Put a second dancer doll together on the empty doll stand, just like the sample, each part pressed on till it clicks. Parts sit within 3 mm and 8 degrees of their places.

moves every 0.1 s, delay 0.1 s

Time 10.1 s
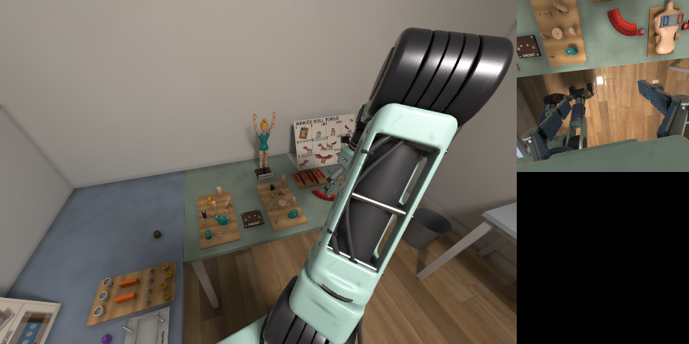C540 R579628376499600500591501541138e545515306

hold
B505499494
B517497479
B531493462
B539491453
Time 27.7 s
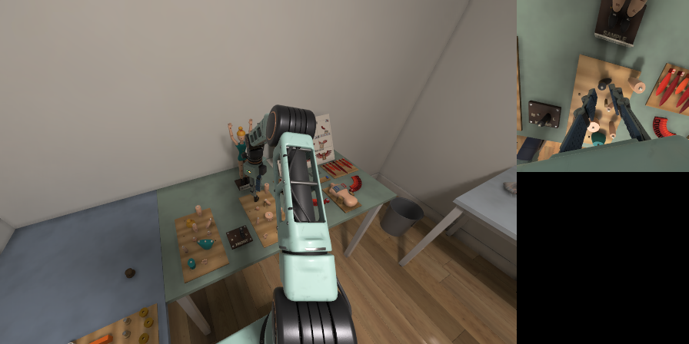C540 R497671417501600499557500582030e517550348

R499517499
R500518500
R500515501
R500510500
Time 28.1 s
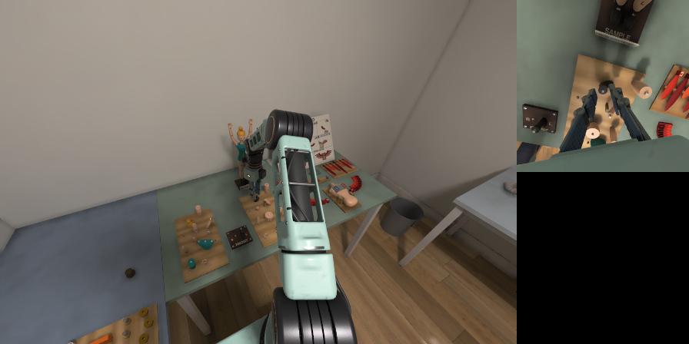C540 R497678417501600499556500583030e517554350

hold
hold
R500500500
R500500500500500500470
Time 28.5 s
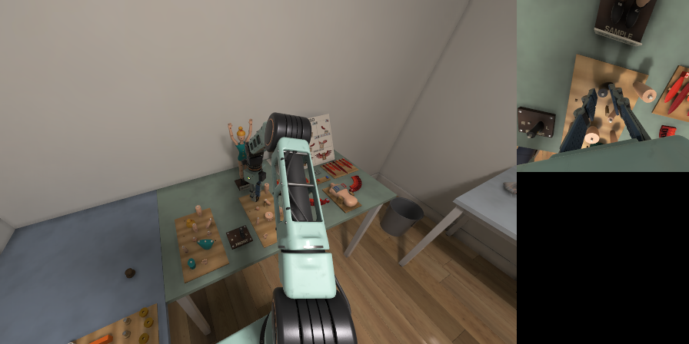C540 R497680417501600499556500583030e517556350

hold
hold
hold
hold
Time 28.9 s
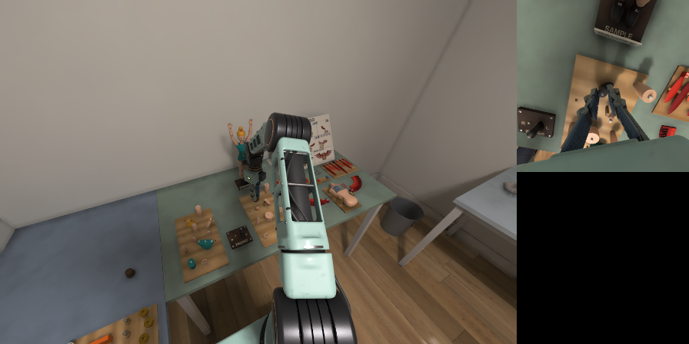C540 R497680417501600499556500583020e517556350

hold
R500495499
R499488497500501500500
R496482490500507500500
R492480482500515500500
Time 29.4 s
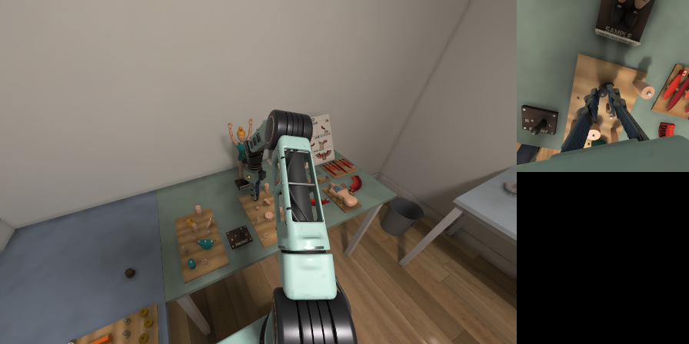C540 R497677416501600499558500582020e517554349

R489482474500525500500
R487485469499532500500
R487489469499536500500
R487492470499538500500
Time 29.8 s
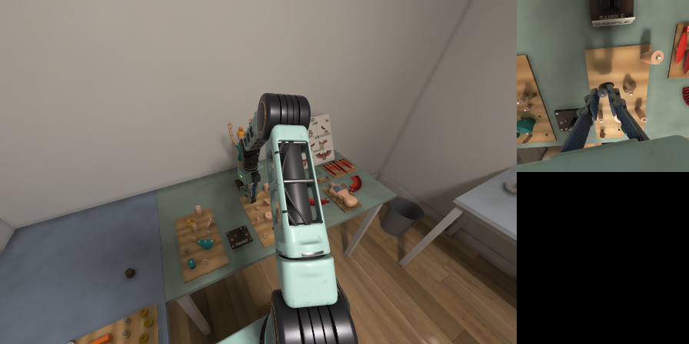C540 R492670404501600499585500552020e512542342

R487493470499539500500
R488494471500538499500
R488494471500539499500
R487495471499539500500
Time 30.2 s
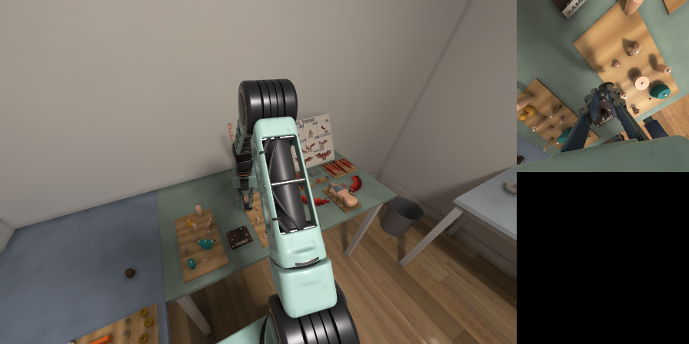C540 R486667391501600499600499496020e503533334

R487496471499539501500
R488496471500538500500
R487497469500538500500
R486499467499537500500
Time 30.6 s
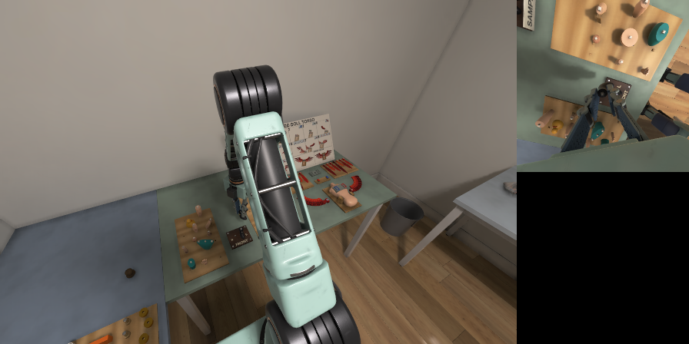C540 R481665378500600499581499441020e496527325

R487503470499532500500
R489505475499525500500
R494508484499517500500
R497509492500511500500
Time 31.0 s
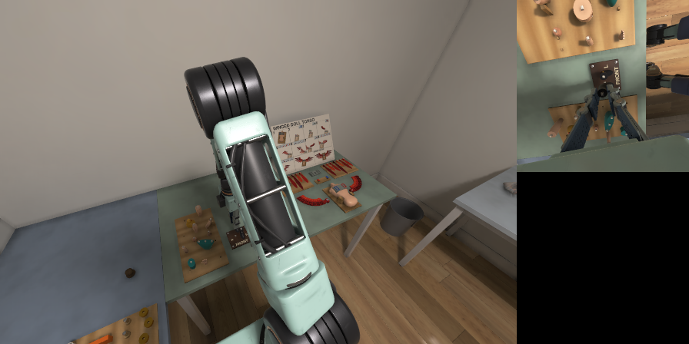C540 R476666366500600498548499412020e489524318

R499506497
hold
R500500500500500500500
hold
hold
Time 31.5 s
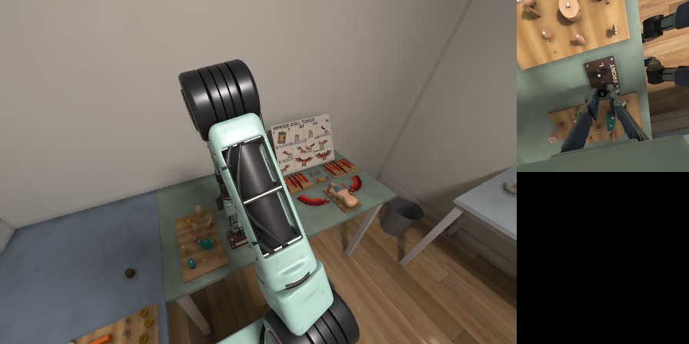C540 R475668365500600499541499409020e487525318

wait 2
R500509500
R500518501
R500520501
R500517500
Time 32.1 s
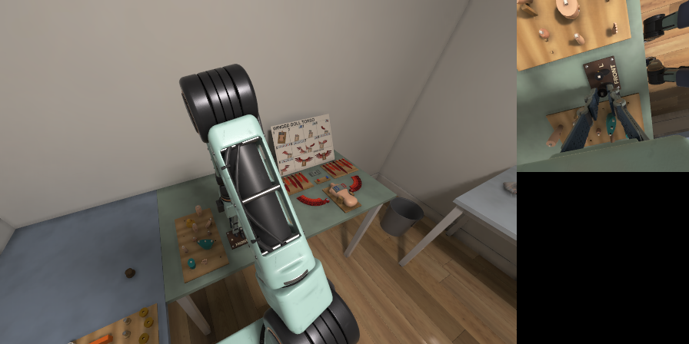C540 R475672365500600498541499409020e486527320

R500514500
R500512501
R500507500
hold
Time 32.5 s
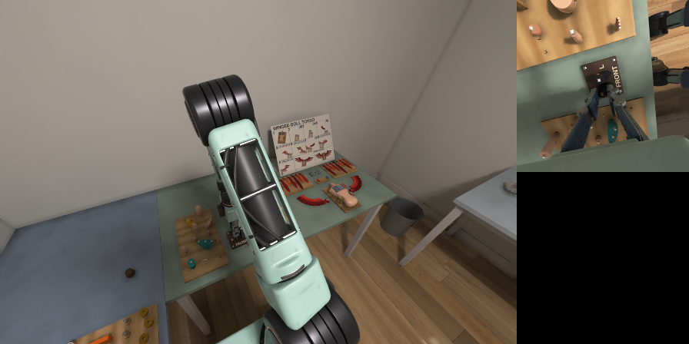C540 R475678365500600498542499409020e485531324

hold
hold
R500504501
R500506501
R500507501
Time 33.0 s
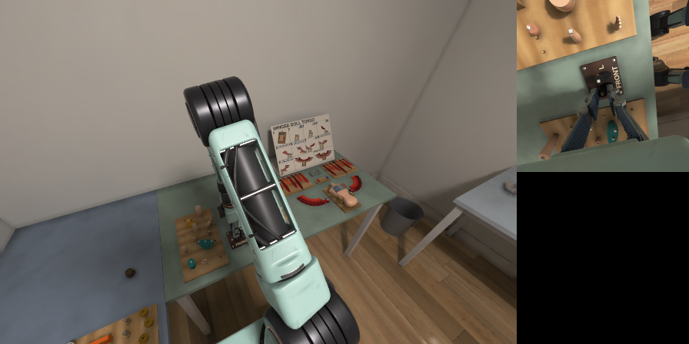C540 R475679365500600498541499409020e484531325

hold
R500502501
R500498501
R500497501
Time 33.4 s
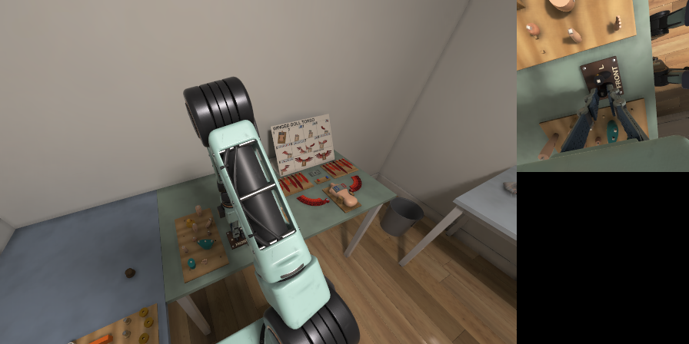C540 R475679365500600498541498409020e485531324

hold
hold
R500497501500500500510
hold
hold
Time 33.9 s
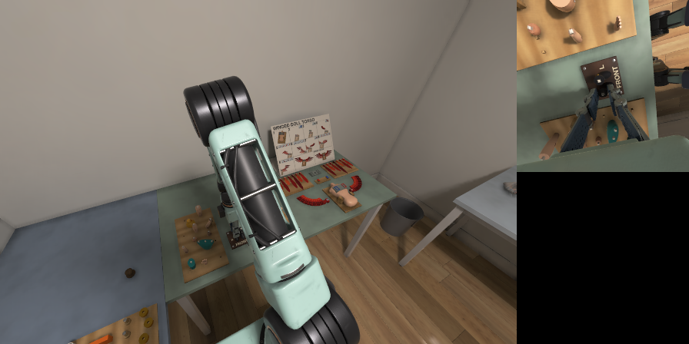C540 R475678365500600498541499409027e485531324

hold
hold
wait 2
R501494500
R504488502
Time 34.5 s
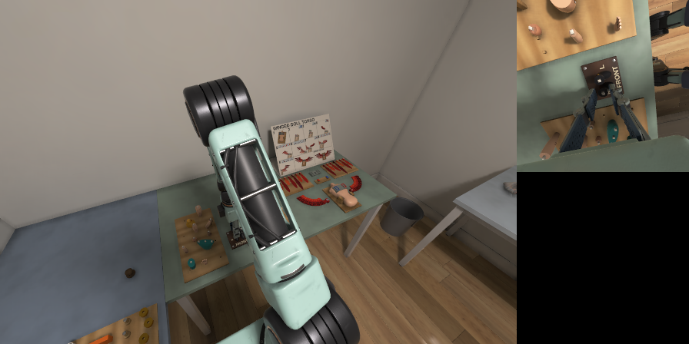C540 R475678365500600498541499409030e485531324

R513484507
R524484514
R537488522e526495508
R547493527500500500504
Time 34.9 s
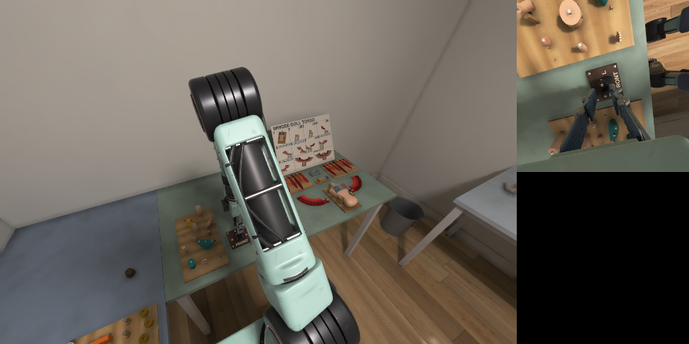C540 R479673367500600498542499409030e489527322

R550496529
R553496531
R551497530500501500500
R551497529
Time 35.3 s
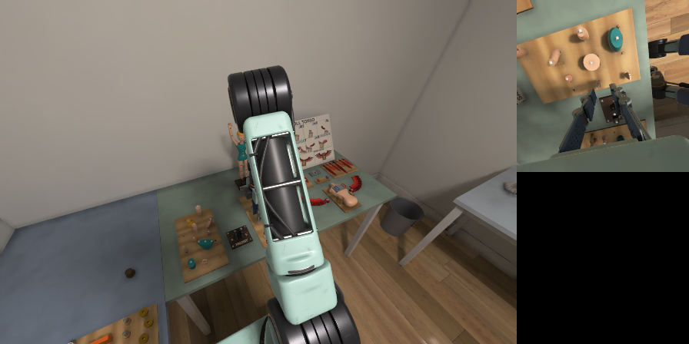C540 R502669381499600498542499409034e502528329

R544497525
R536497520
R525497515
R515498509
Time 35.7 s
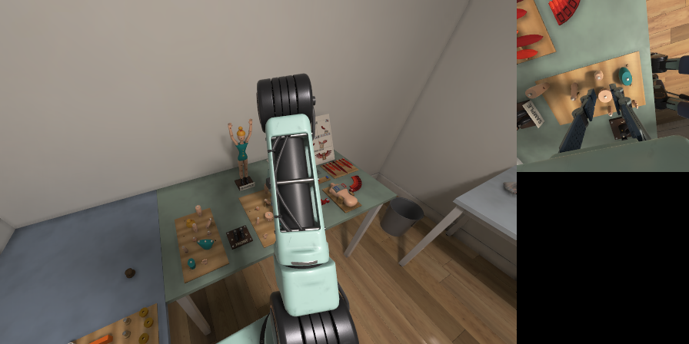C540 R520668391499600498541498409034e512532335

R507499504
hold
hold
hold
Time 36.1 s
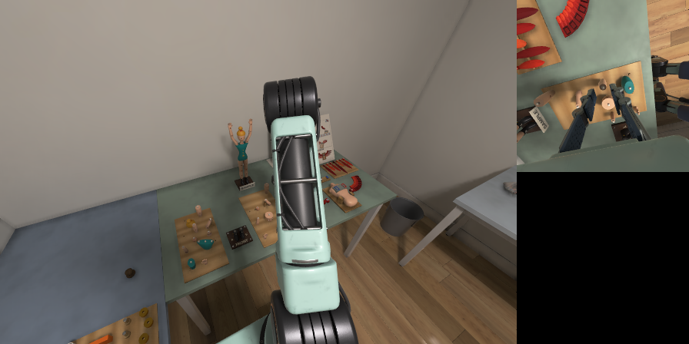C540 R526668394499600498541499409034e514533336

hold
hold
hold
R500510500
R500520500
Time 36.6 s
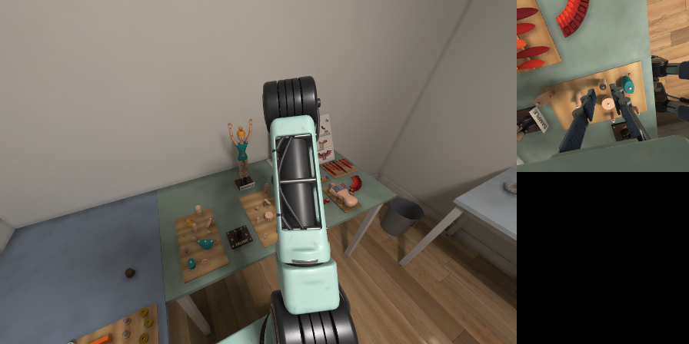C540 R526668394499600498541499409034e514533336

R499528501
R499529501
R500524500
R501516500
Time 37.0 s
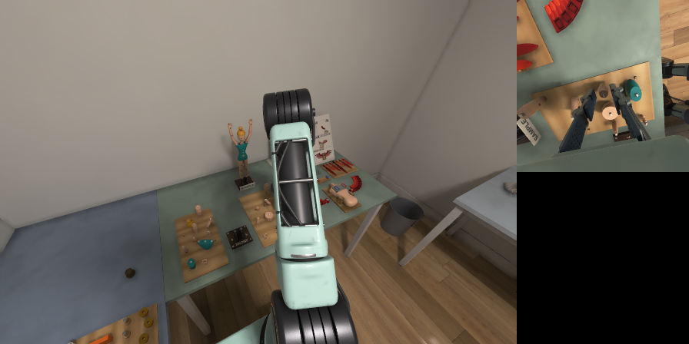C540 R526680394499600498541498409034e514540341

R501508500
hold
hold
R500500500500500500466
hold
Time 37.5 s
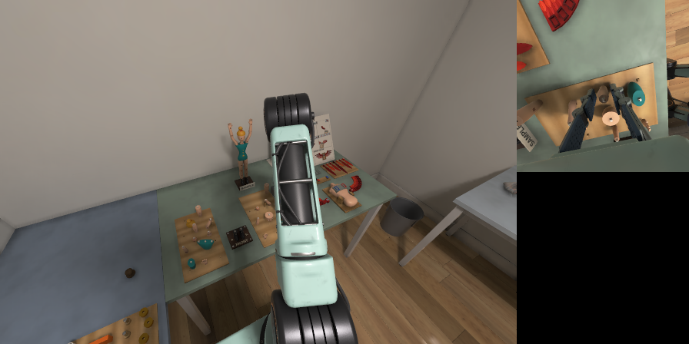C540 R526683394499600498541499409034e515542343

hold
hold
hold
hold
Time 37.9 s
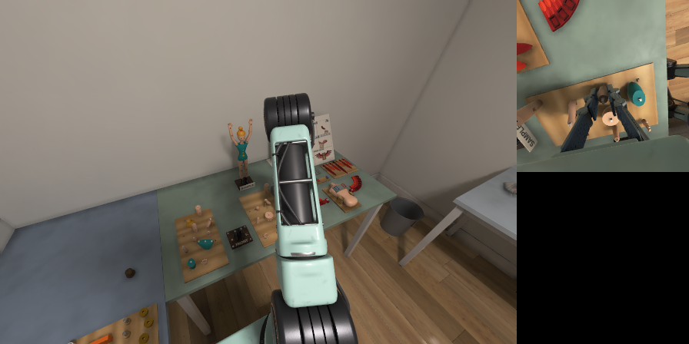C540 R526683394499600498541499409021e515543343

R500495500
R499488500
R497477498
R495471496
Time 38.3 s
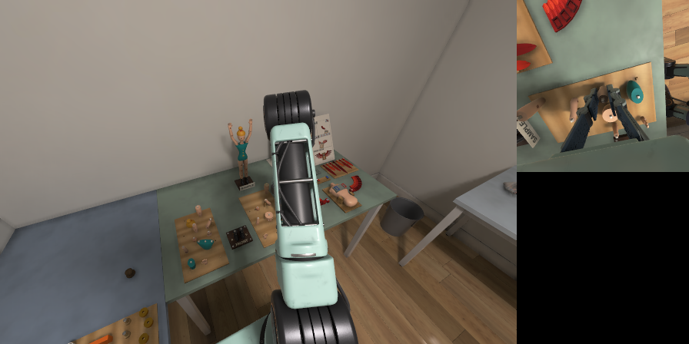C540 R526679394499600498541499409021e514541342

R490474493
R482482489
R472490485500500500500
R464494480
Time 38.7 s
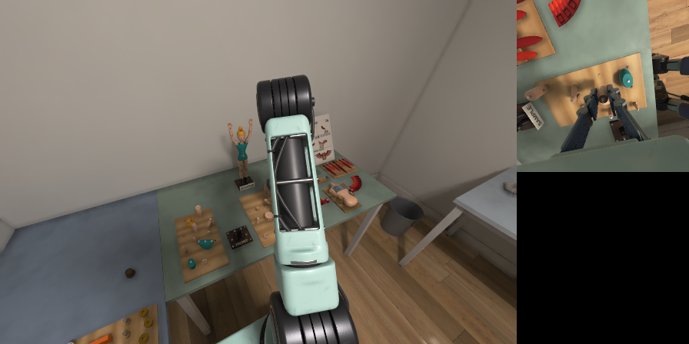C540 R520669391499600499541499409021e511533335

R457493475
R453491472
R451490471
R454490472
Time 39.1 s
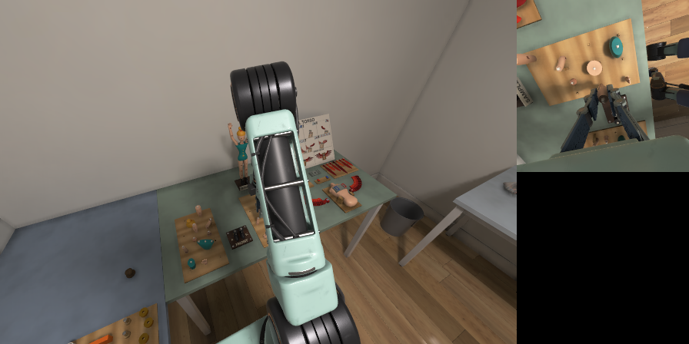C540 R501666379500600499541499409021e502526327

R460491476
R467493480
R477495486
R487497492
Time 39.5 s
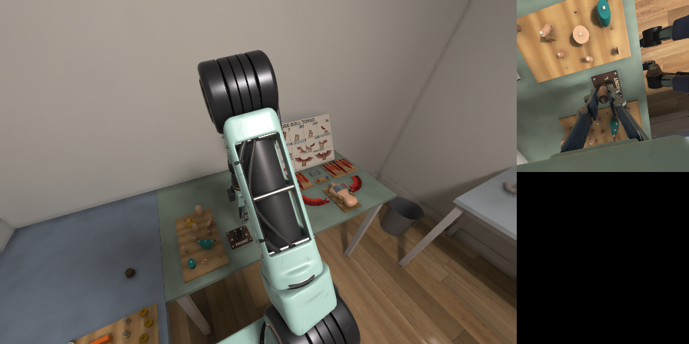C540 R485662370500600499541499409021e493522318

R494499497500500501500
hold
hold
hold
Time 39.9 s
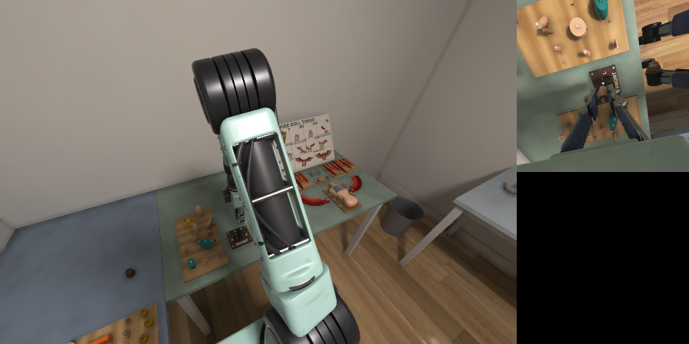C540 R482662368499600499541500409021e492521316

hold
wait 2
R500509500
R500518500500500499500
R499520501
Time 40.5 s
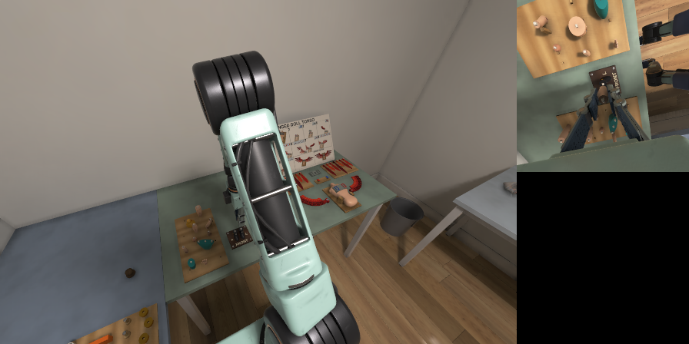C540 R482663368499600499541499409021e492522317

R499518501
R500515500
R500512500
hold
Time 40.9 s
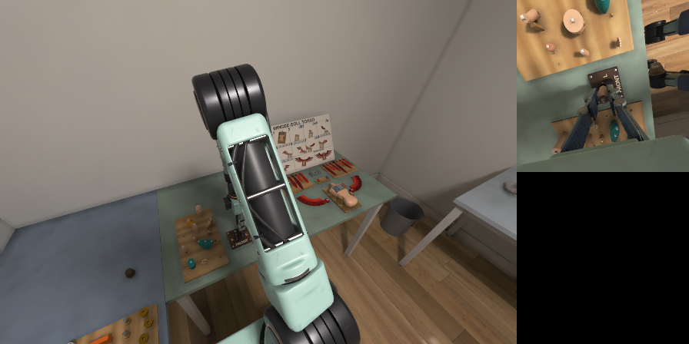C540 R482672368500600499541499409021e489527322

R500505500
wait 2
R500503500
R501501500
hold
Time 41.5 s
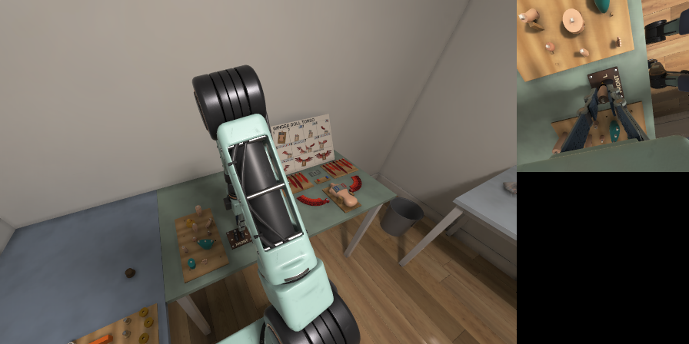C540 R481672369500600499541499409021e489527322

R501502501
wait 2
R500502501
R499502501
R499502500
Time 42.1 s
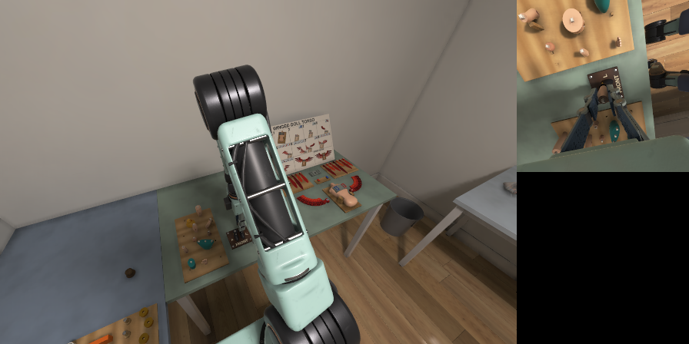C540 R482672369500600499541499409021e489527322

R499502499
R500502499
hold
R501502499
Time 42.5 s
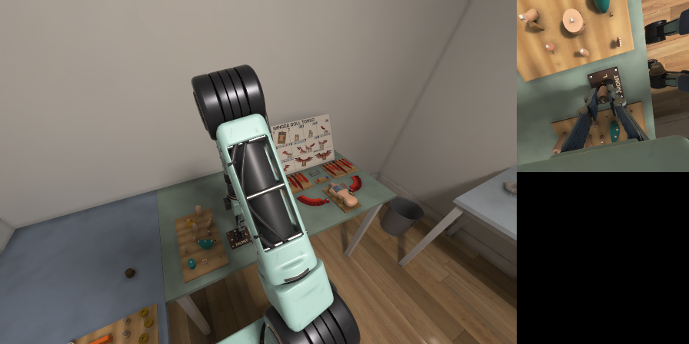C540 R481672369500600499541499409021e489527322

R502502499
R502502500
hold
R501502500
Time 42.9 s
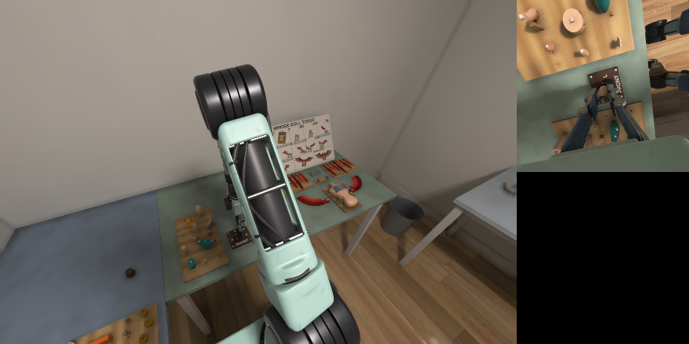C540 R482672369499600499541499409021e490527322

R500502500
R500503500
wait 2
R500502500
R501501500
hold
R502502501
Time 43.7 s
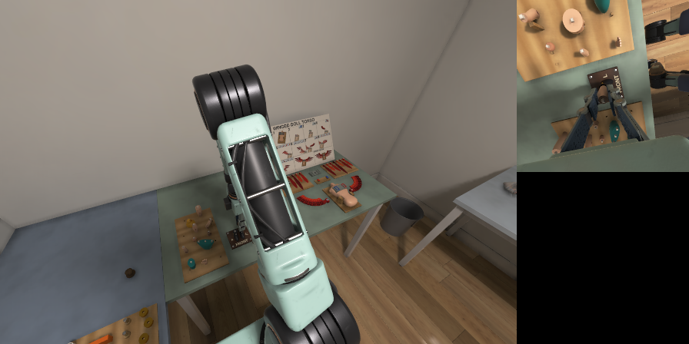C540 R482672368500600499541499409021e489527322

hold
R500502502
R499502502
R498502501
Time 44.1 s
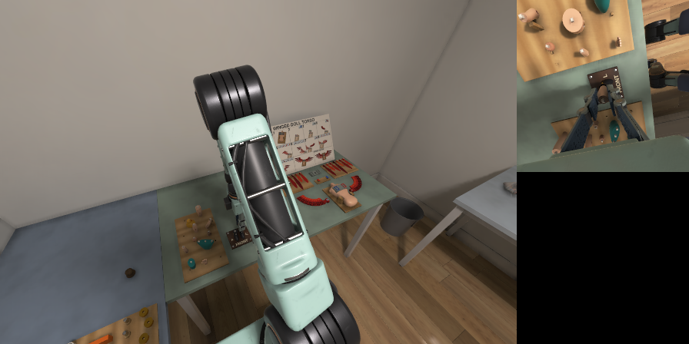C540 R482672369500600498541499409021e489527323

R498502500
R498502499
R499502498
R500502498
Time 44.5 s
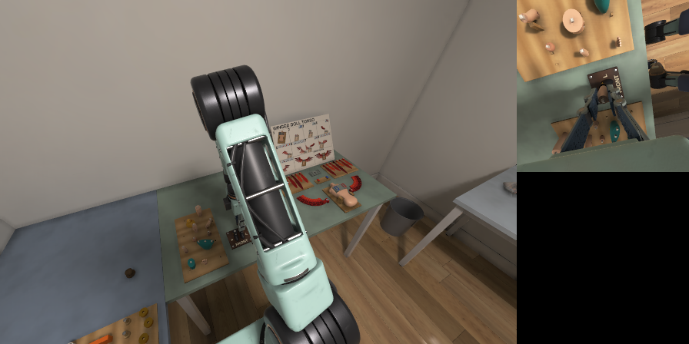C540 R481672369500600499541499409021e489527322

R501502498
R502502499
R502502500
R502502501
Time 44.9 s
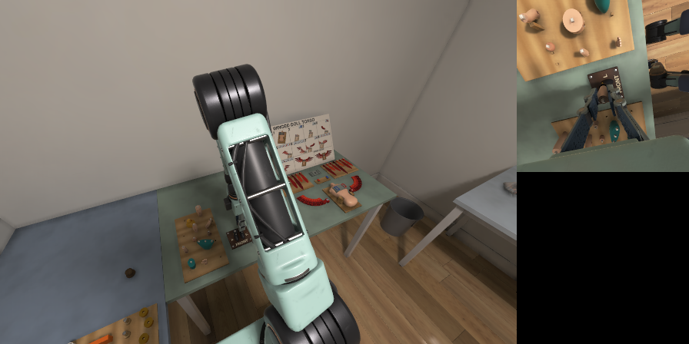C540 R482672368499600499541500409021e490527322

R501502500
R500502500
R500503500
hold
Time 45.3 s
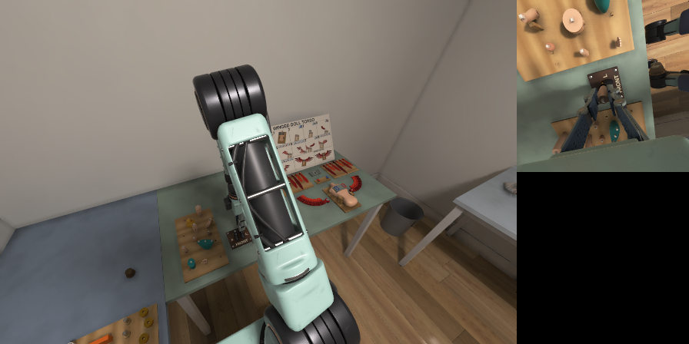C540 R482672369500600499541499409021e489527322

hold
R500498500
R500492500
R500482500e507489491
R501477499
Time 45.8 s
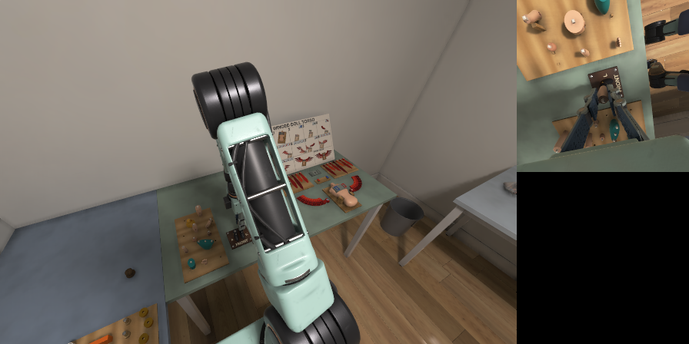C540 R482669368500600499541499409021e490526321

R501479500
R500486499
R500494500
hold
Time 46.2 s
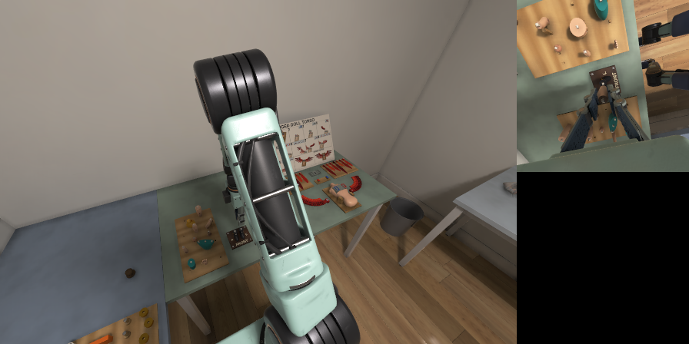C540 R482662368500600499541499409021e492521316

hold
hold
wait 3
R499509500
R499519500501500500500
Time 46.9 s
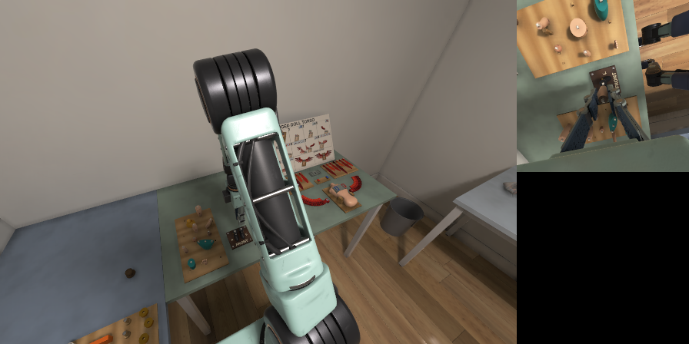C540 R482662368500600499541499409021e492521316

R500521500
R500518500
R500515500
R500512500
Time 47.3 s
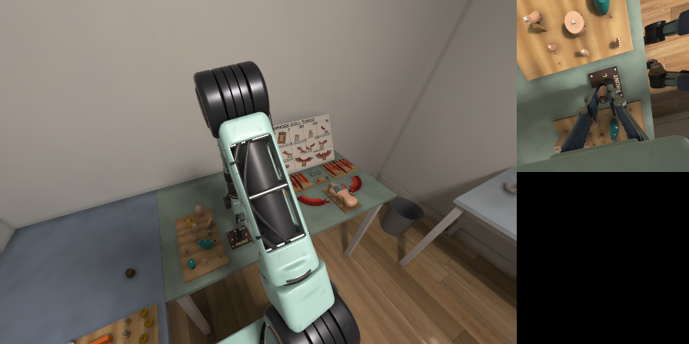C540 R482670368500600500541500409021e490526321

R500506500
hold
R500505500
hold
R500504500
R500502500
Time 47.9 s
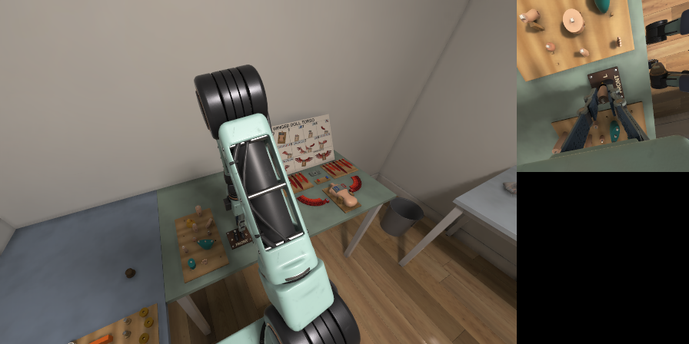C540 R481672369500600500541500409021e490527323

R500501500
R501501500
R501502501
hold
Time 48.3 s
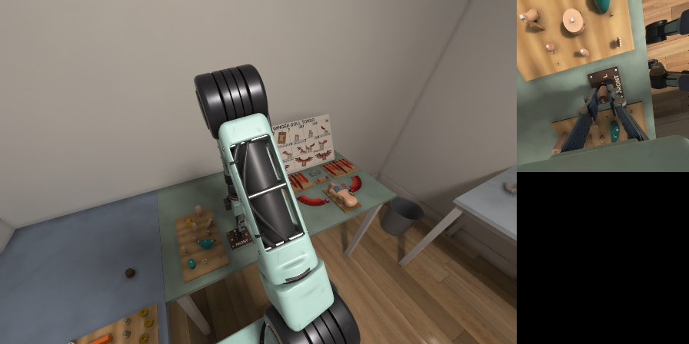C540 R482672368500600500541500409021e490527322

R500502501
R499502501
hold
R499502500
R499502499
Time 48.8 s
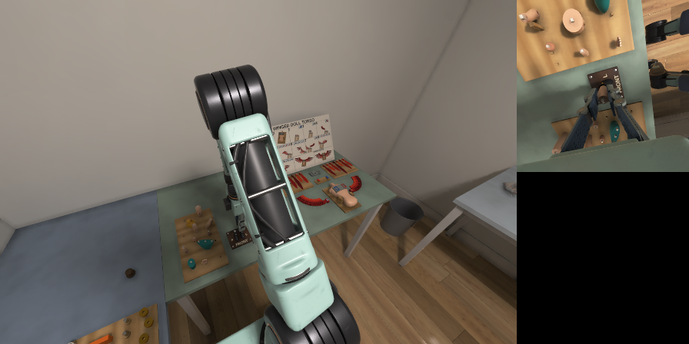C540 R481672369500600500541500409021e490527322

hold
R500502499
R501502499
hold
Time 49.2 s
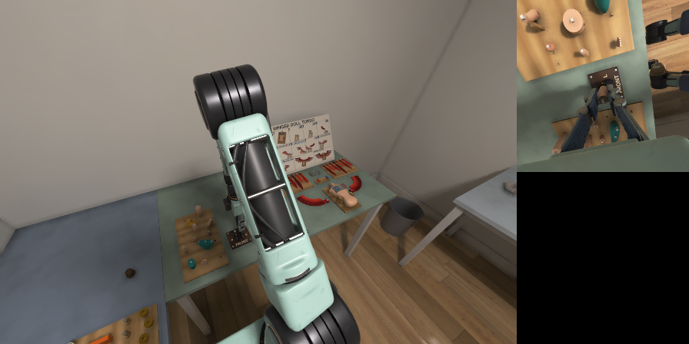C540 R481672368500600500541500409021e490527322

R501502500
R501502501
hold
R500502500
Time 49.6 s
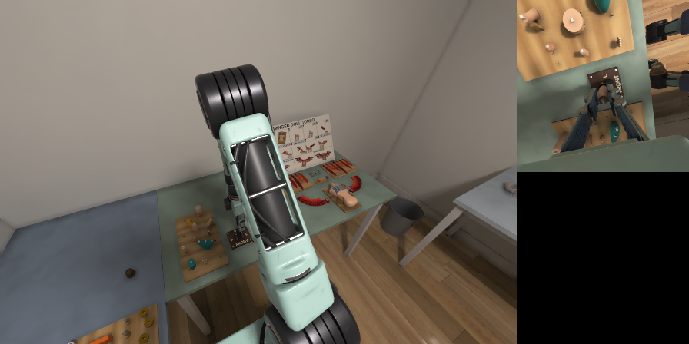C540 R482672369500600500541500409021e490527322

R500503500
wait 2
R500502500
R500501500
R501501501
R502502501
